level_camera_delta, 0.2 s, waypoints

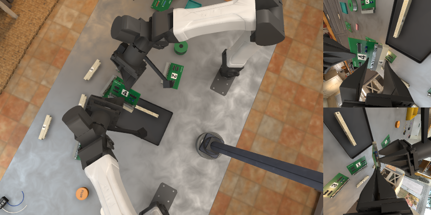R -105 710 175, -56 67 -49, -30 -71 -63, 1. L -136 744 125, 4 68 73, -40 69 -61, 43. Camera 866, 0 99 15, 100 0 0

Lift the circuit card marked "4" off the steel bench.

R501501500501501500499 L495491491500500500500
